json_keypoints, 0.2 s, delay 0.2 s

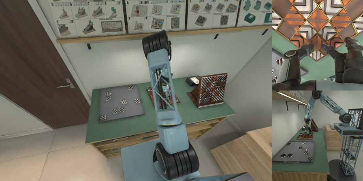R 639 -252 77, 0 1 -100, -71 -70 0, 21, tips 0 -24 176, 30 94 177, 0 21 178, -30 105 172. Base. Head -14 47. Camera 18 184 920, 66 -17 -73, -24 -97 0
{"arm": {"points": [639.4, -252.6, 197.1, 653.8, -237.2, 77.2, 624.4, -266.3, 77.0], "thumb": [0.0, -23.7, 175.6], "index": [30.3, 94.5, 176.7], "middle": [0.0, 21.0, 178.0], "ring": [-30.3, 105.2, 172.1]}, "base": [0.0, 0.0, 0.000], "head": [-0.247, 0.821]}

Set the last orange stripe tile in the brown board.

{"arm": {"points": [639.4, -252.3, 194.2, 648.7, -242.2, 74.2, 629.9, -260.9, 74.2], "thumb": [0.0, -16.2, 173.0], "index": [30.3, 94.4, 176.8], "middle": [0.0, 9.6, 174.2], "ring": [-30.3, 108.1, 170.1]}}
